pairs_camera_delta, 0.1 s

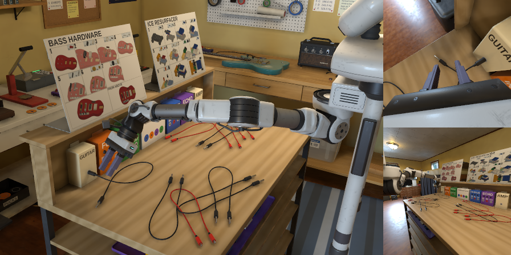R -283 140 1306, -50 86 -6, -65 -33 69, 37. Base. Camera 1600, 3 -92 -39

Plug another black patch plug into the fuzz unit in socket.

position x=+5 y=+13 z=-1 rotation rx=+0.3 ry=-8.7 rz=-3.7 | base forward=+0 left=+0 turn_left=+0.0
